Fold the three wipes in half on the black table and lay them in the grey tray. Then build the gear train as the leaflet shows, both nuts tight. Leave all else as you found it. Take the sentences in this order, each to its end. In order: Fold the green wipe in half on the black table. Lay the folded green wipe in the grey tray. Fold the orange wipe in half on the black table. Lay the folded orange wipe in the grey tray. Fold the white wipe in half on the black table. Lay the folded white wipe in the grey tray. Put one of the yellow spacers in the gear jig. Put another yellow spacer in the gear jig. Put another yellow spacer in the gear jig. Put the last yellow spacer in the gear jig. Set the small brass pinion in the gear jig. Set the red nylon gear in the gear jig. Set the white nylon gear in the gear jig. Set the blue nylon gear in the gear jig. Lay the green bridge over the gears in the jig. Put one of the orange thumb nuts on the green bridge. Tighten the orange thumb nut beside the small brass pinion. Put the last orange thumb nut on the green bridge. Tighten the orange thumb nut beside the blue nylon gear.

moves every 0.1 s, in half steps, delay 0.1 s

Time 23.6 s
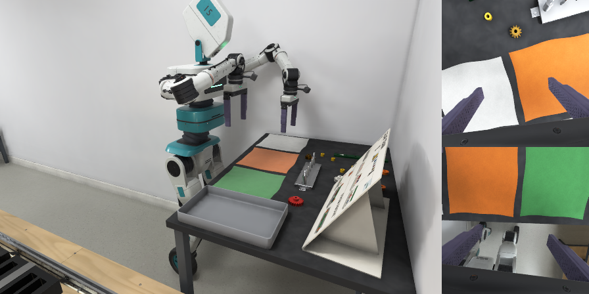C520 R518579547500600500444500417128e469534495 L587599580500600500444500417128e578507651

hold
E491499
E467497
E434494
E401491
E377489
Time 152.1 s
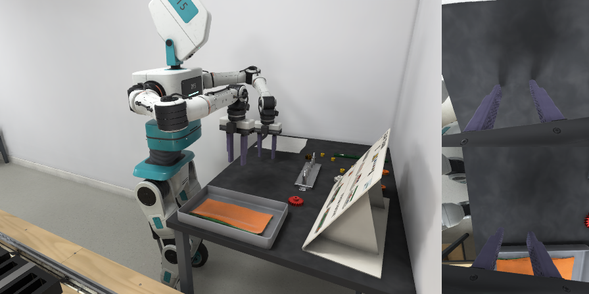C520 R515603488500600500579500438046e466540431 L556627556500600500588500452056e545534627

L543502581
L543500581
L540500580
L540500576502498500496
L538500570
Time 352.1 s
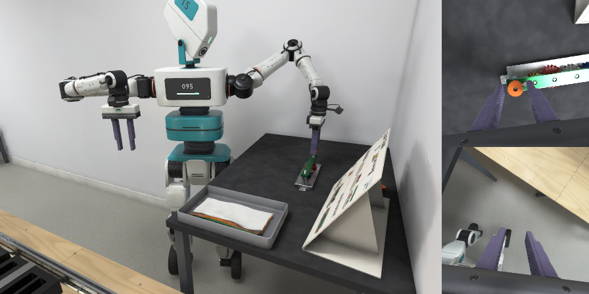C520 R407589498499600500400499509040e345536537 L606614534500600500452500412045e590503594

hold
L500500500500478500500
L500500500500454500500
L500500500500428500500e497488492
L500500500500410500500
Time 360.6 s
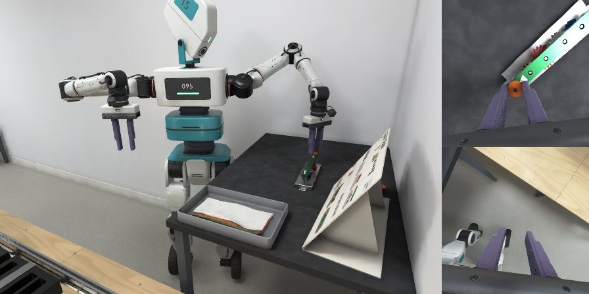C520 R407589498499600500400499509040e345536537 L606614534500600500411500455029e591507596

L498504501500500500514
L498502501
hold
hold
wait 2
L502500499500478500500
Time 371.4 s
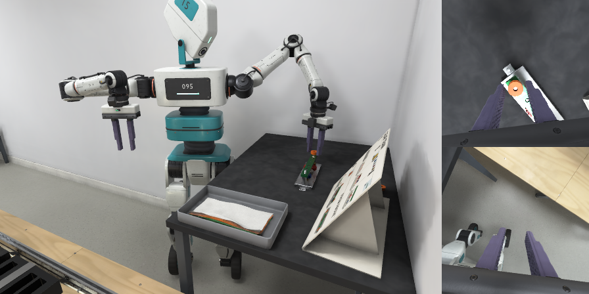C520 R407589498499600500400499509040e345536537 L606615534500600501562500422042e589498587

L500500500498392501500
L500500500499392498500
L500500500500392500500
L500500500500392500500
L500500500500392500500
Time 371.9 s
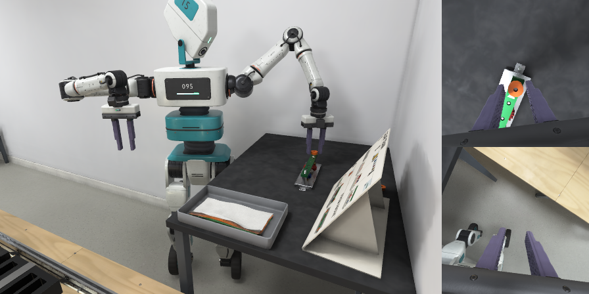C520 R407589498499600500400499509040e345536537 L606615534500600500599500512042e586491579

L498500501500392500500
L500500500500390500500
L500500500500392500500
L500500500500392500500
L500500500500392500500e486486461
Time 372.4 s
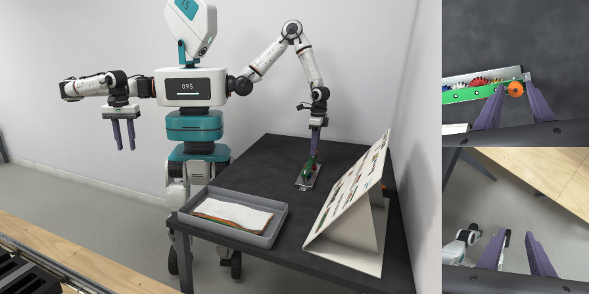C520 R407589498499600500400499509040e345536537 L606615534500600500549500587042e581484566

L500500500500392500500
L500500500500392500500
L500500500500392500500
L500500500500392500500
L500500500500394500500
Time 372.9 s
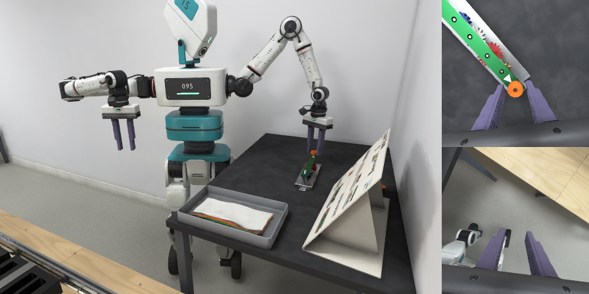C520 R407589498499600500400499509040e345536537 L606615534500600500442500581042e577481555

L500500500500398500500
L500500500500414500500
L500500500500438500500
L500500500500468500500
hold
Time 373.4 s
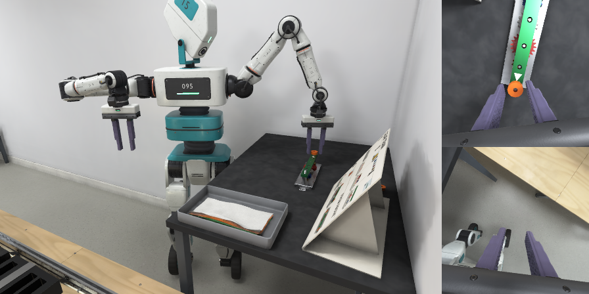C520 R407589498499600500400499509040e345536537 L606615534500600500400500510042e573481545

hold
L500500500500502500460
L500500500500500500460
L500500500500500500460
hold
L500500500500500500462
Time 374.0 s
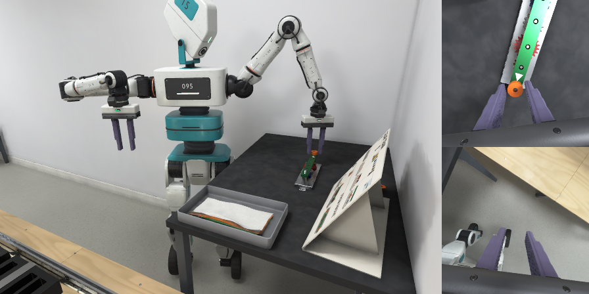C520 R407589498499600500400499509040e345536537 L606615534500600500400500506029e573481544

hold
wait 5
L500500500500524500500
L500500500500550500500
L500500500500576500500
L500500500500598500500e518502544
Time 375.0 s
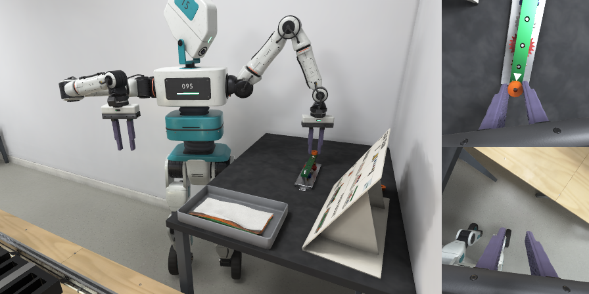C520 R407589498499600500400499509040e345536537 L606615534500600500403500524028e573481546

L500500500500606500500
L500500500500608500500
L500500500500608500500
L500500500500608500500
L500500500500608500500
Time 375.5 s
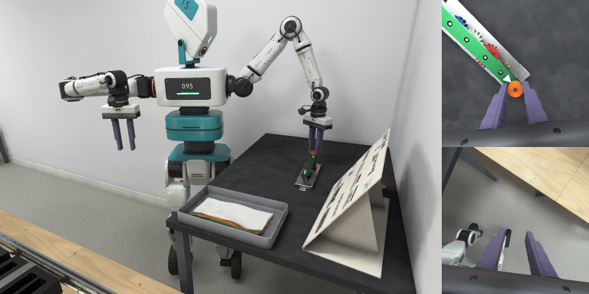C520 R407589498499600500400499509040e345536537 L606615534500600500466500594028e578482557

L500500500500608500500
L500500500501608502500
L500500500501608502500
L500500500500608500500
L500500500500608500500
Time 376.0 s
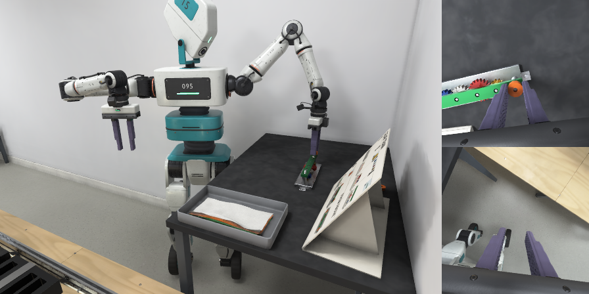C520 R407589498499600500400499509040e345536537 L606615534500600500563500578028e583486570

L500500500500608500500
L500500500500608500500
L500500500500608500500
L500500500500608500500
L500500500500608500500
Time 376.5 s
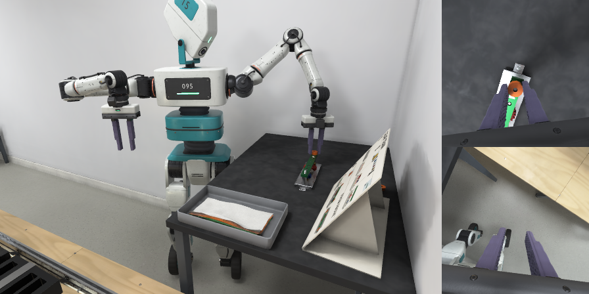C520 R407589498499600500400499509040e345536537 L606615534500600500599500486028e587493582

L500500500500608500500
L500500500500608500500
L500500500500608500500
L500500500500608500500
L500500500500608500500
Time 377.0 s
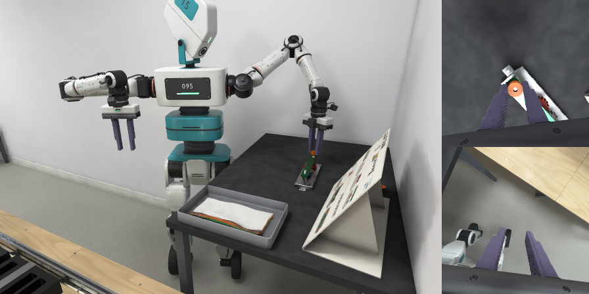C520 R407589498499600500400499509040e345536537 L606615534500600500540500408028e589499589

L500500500500610500500
L500500500500610500500e507526522
L500500500500608500500
L500500500500604500500
L500500500500586500500
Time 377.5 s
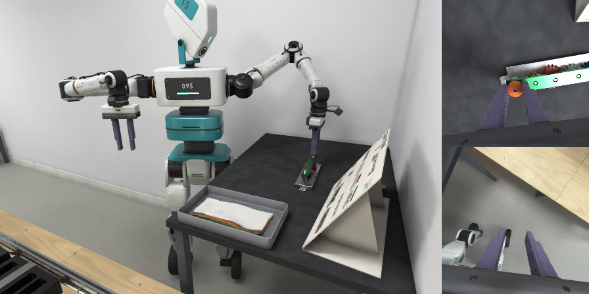C520 R407589498499600500400499509040e345536537 L606615534500600500451500413028e591506595

L500500500500562500500
L500500500500534500500
hold
hold
L500500500500500500514
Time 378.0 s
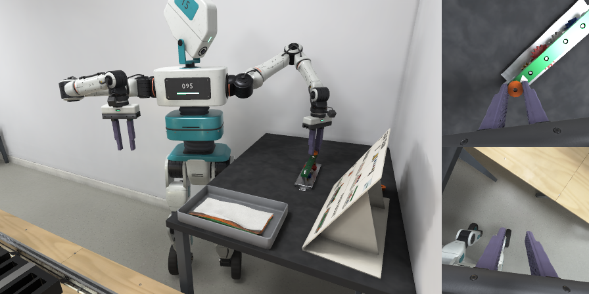C520 R407589498499600500400499509040e345536537 L606615534500600500411500455028e592508596

hold
hold
hold
hold
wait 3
L500500500500476500500
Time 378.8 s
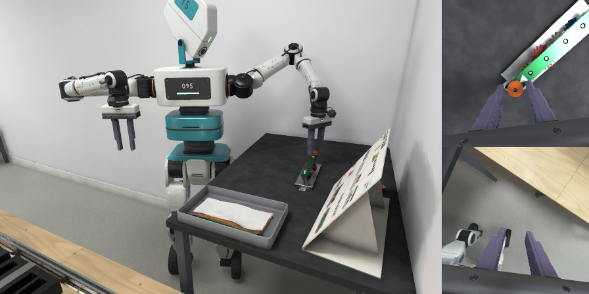C520 R407589498499600500400499509040e345536537 L606615534500600500411500455042e592508596

L500500500500450500500
L500500500500424500500
L498500501500402500500e497488492
L500500500500394500500
L500500500500392500500
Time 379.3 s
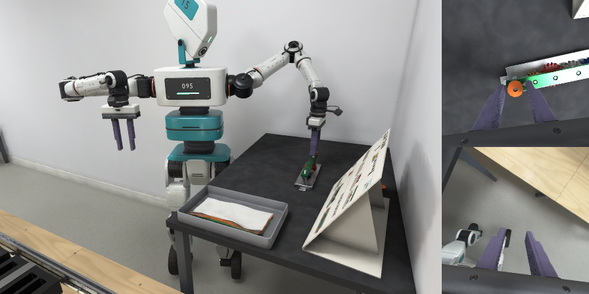C520 R407590498499600500400499509040e345536537 L606615534500600500455500410042e591505594

L500500500500390500500
L499500498500390500500
L500500500500392500500
L500500500499392498500
L500500500499392498500
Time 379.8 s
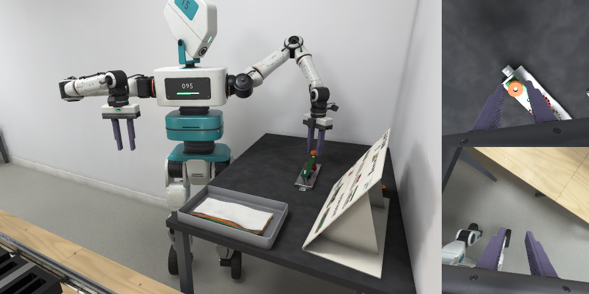C520 R407589498499600500400499509040e345536537 L606615534500600500554500416042e590500589

L500500500498392501500
L500500500498392501500
L500498500500392500500
L500498500500392500500
L500500500500390500500
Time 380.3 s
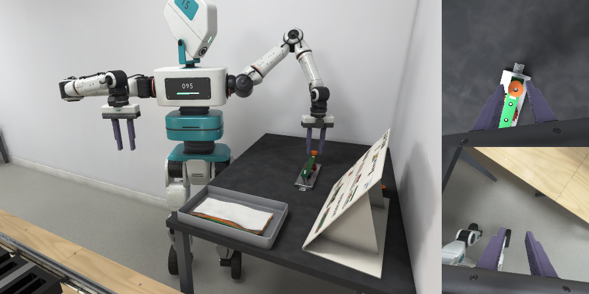C520 R407589498499600500400499509040e345536537 L606615534500600500600500502042e587492581

L500500500500390500500e488480464
L500500500500392500500
L500500500500392500500
L500500500500392500500
L500500500500392500500
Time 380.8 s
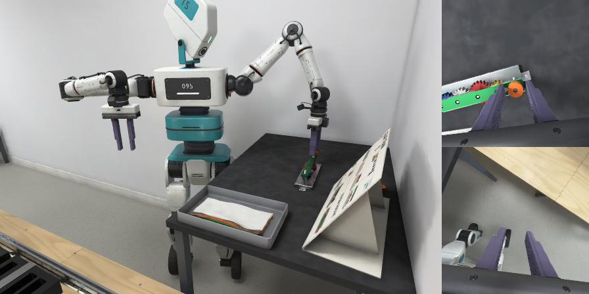C520 R407589498499600500400499509040e345536537 L606615534500600500549500587042e583486571

L500500500500392500500
L500500500500392500500
L500500500500392500500
L500500500500392500500
L500500500500394500500
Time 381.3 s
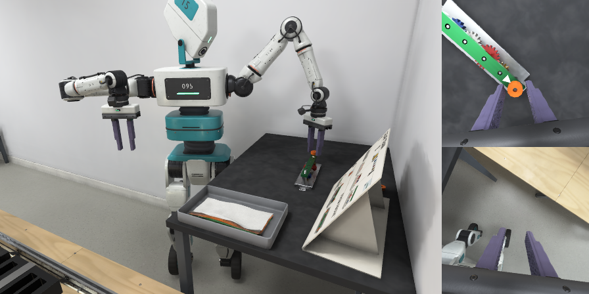C520 R407589498499600500400499509040e345536537 L606615534500600500450500587042e578482558

L500500500500394500500
L499500498500396500500
L499500498500414500500
L500500500500440500500
L501500502500468500500
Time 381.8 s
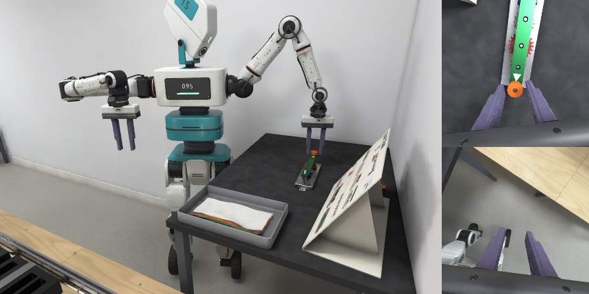C520 R407589498499600500400499509040e345536537 L606615534500600500402500520042e574481547

hold
L500500500
hold
L500500500500500500460
L500500500500500500460
L500500500500500500460
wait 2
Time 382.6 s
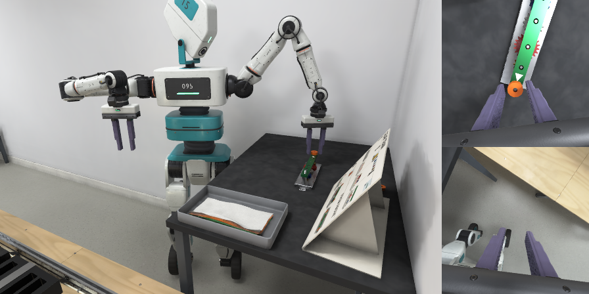C520 R407589498499600500400499509040e345536537 L606615534500600500400500506042e573481545

L500500500500500500490
L500500500500500500490
L500500500500500500490
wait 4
L500500500500522500500e508500517
L500500500500548500500
L498500501500572500500
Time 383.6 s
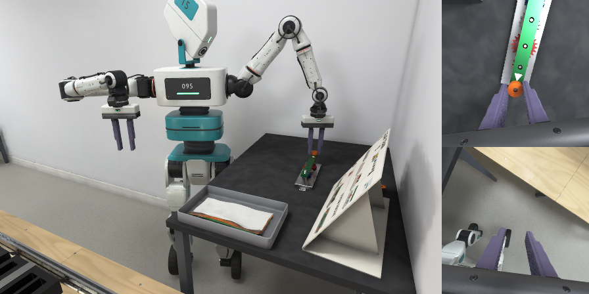C520 R407589497499600500400499509040e345536537 L606615534500600500401500517029e574481546

L498500501500590500500
L500500500500598500500
L500500500500600500500
L500500500500602500500
L500500500500602500500
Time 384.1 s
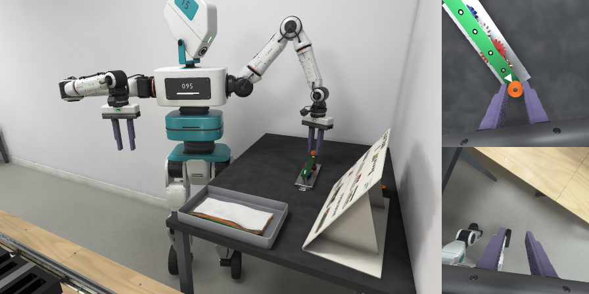C520 R407589498499600500400499509040e345536537 L606615534500600500450500587029e577482555

L500500500501600502500
L500500500501596502500
L500500500500580500500
L500500500500558500500
L500500500500530500500e507508520
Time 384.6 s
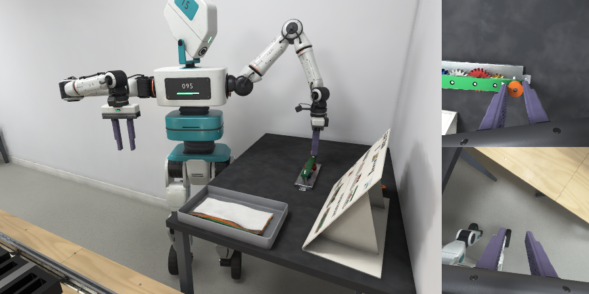C520 R407589498499600500400499509040e345536537 L606615534500600500532500595029e581484566

hold
hold
L500500500500520500500
L500500500500546500500
L500500500500572500500
